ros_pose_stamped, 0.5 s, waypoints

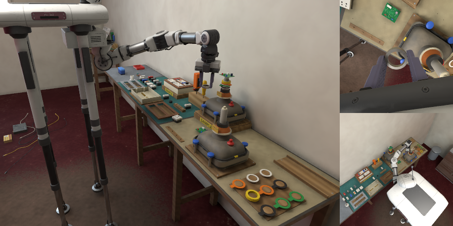R 601 -514 1099, 4 5 -100, 69 -72 -1, 38. Base. Camera -69 -1417 1470, 42 80 -43, 89 -46 2
pose: {position: {x: 0.6011, y: -0.5140, z: 1.0987}, orientation: {x: -0.927, y: -0.374, z: -0.028, w: 0.017}}
gripper: {position: 0.0378}
base: {forward: 0.0000, left: 0.0000, turn_left: 0.000}

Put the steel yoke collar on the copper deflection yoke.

pose: {position: {x: 0.6013, y: -0.5136, z: 1.0989}, orientation: {x: -0.927, y: -0.374, z: -0.028, w: 0.017}}
gripper: {position: 0.0268}
base: {forward: -0.0009, left: -0.0866, turn_left: -0.001}
